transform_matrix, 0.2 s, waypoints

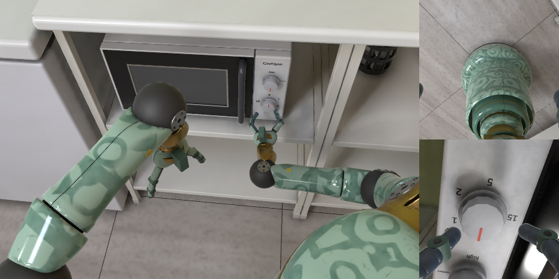R 515 -263 599, 72 -69 -1, 66 69 -28, 38, tips 0 -24 96, 0 25 96. L 378 72 855, 0 0 -100, 0 -100 0, 83, tips 0 50 96, 0 -49 97. Camera 75 202 1430, 47 -31 -83, -61 -79 -5
right matrix: -0.202 0.661 0.722 0.515 -0.199 0.695 -0.691 -0.263 -0.959 -0.283 -0.009 0.599; gripper: 0.038; thumb: 0.000 -0.024 0.096; index: 0.000 0.025 0.096
left matrix: 1.000 0.001 -0.002 0.378 0.001 -1.000 0.001 0.072 -0.002 -0.001 -1.000 0.855; gripper: 0.083; thumb: 0.000 0.050 0.096; index: 0.000 -0.049 0.097

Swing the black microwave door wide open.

right matrix: -0.118 0.613 0.781 0.521 -0.099 0.776 -0.623 -0.232 -0.988 -0.150 -0.031 0.596; gripper: 0.039; thumb: 0.000 -0.025 0.096
